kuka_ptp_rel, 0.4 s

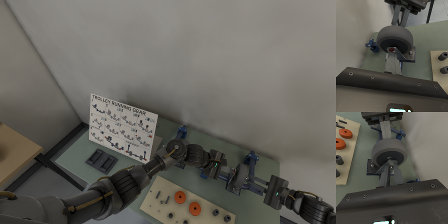R joints 21 67 -77 103 9 9 6, 423 -302 135, 55 68 -47, 78 -24 57, 12. L joints 27 -8 -43 67 -49 -27 155, 450 -216 136, 7 -82 -56, -83 26 -49, 0. Torso joints 926. Base. Camera 129 12 816, 68 10 -73, 15 -99 0

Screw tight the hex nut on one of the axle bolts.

R: PTP_REL {A1 12.07, A2 -3.17, A3 1.69, A4 -9.61, A5 -29.67, A6 15.18, A7 29.11}
R: GRIP(0.0)
L: PTP_REL {A1 -0.06, A2 -0.02, A3 -0.05, A4 0.11, A5 0.06, A6 -0.10, A7 0.00}
